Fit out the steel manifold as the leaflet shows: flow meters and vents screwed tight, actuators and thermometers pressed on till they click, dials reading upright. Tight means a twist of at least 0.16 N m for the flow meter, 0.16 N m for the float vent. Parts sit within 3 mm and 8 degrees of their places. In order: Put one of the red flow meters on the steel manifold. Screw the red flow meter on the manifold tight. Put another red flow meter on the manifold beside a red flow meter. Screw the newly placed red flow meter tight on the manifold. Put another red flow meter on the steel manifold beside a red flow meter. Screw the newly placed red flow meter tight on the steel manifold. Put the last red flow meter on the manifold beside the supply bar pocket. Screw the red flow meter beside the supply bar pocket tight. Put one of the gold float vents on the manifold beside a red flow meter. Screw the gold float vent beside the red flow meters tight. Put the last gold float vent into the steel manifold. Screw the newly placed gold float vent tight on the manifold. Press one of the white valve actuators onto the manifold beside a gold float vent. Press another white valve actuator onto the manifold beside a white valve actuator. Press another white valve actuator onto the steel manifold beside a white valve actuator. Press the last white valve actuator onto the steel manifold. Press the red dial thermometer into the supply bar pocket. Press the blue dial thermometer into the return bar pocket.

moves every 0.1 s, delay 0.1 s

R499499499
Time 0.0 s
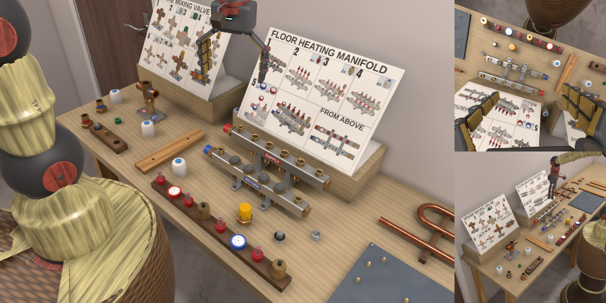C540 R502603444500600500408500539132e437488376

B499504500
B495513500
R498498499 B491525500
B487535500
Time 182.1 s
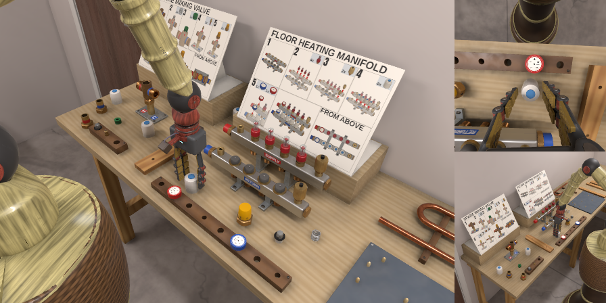C540 R472680433500600500422500563058e437516402

R499499499500500500500
hold
R499499499500500500460
R499498499500500500460
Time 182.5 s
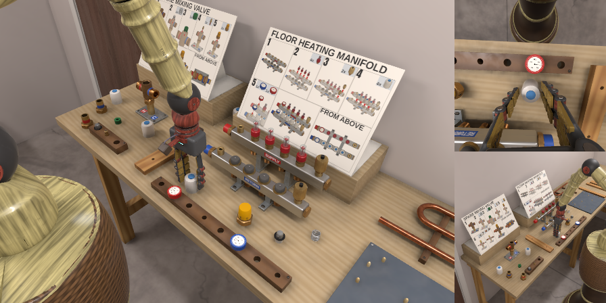C540 R472680432500600500422500563045e438516402

R499498499500500500460
R499498499500500500490
R499499499500500500490
R499498500500500500490
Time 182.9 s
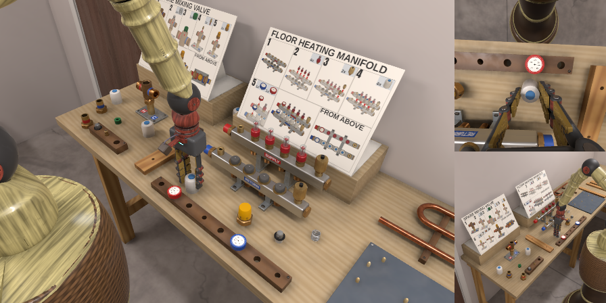C540 R472680432500600500422500563041e438516402

hold
hold
hold
hold
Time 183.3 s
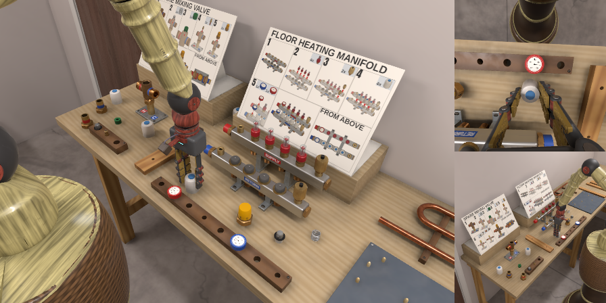C540 R471680432500600500422500563041e438516402

hold
R499498499
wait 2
R499489499
R499478499
R500461499500499499500
R504449497500496500500
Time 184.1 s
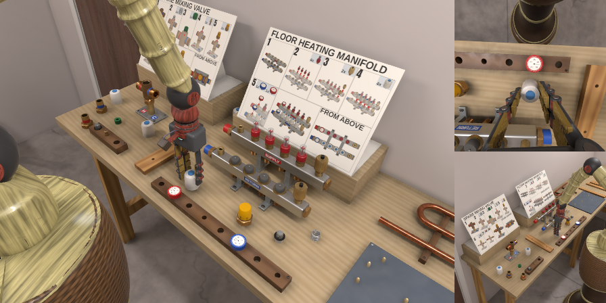C540 R472675432500600500422500563041e436514400

R519445495500486500500
R536450491500475501500
R551463488499467500500
R561474487499462500500
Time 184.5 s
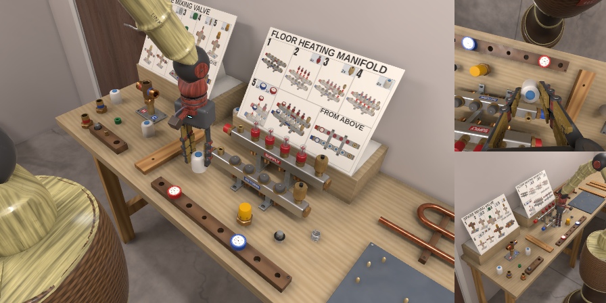C540 R484653429500600501407499537041e430503389

R565484485499460499500
R566489484500459499500
R564494484500459499500
R561497485500460498500
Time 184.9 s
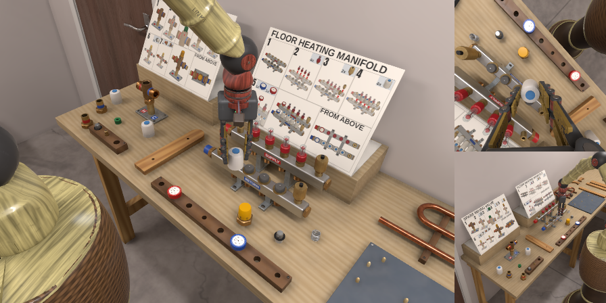C540 R510649424499600501402499481041e443507387

R551503487499460498500
R539508490499461498500
R522511494500468498500
R509509498500478499500
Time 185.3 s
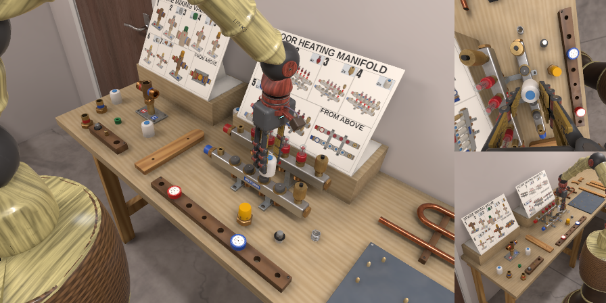C540 R526652420499600500421499438041e452513388

R501504499500489499500
R499500499
hold
hold
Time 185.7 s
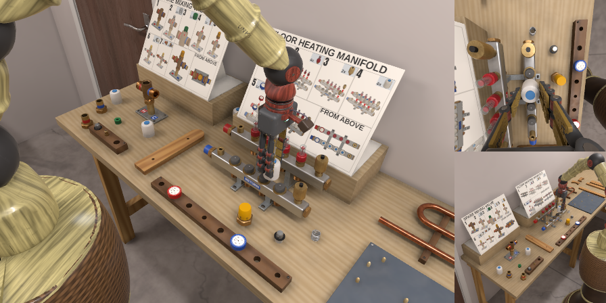C540 R527654419500600500431500428041e454515388

hold
R503499496
R506499492
R511500488
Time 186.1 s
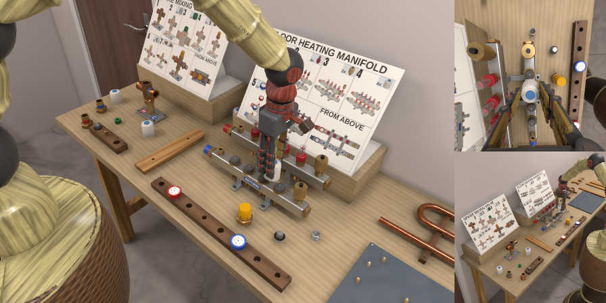C540 R528654419500600500431500428041e455515388

R512501487
R510502489
R506502493
R502503497
